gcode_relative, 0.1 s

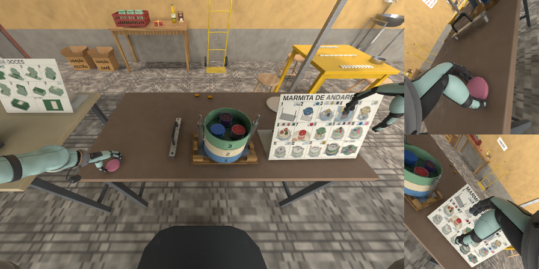R 399 -416 336, -1 0 -100, 99 17 0, 64, tips 13 1 104, 18 78 105, 4 77 105. L 426 409 12, 1 0 -100, -77 64 -1, 53, tips 13 -6 105, 18 -71 106, 3 -72 105. Base. Head 0 43. Camera 142 -1 576, 63 0 -77, 0 -100 0

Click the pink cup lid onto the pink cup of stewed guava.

T1 G91 G1 X0.0 Y0.0 Z0.0 A0.0 B0.0 C0.0 S63.7
T2 G91 G1 X0.3 Y0.2 Z4.9 A0.0 B0.0 C0.0 S38.6
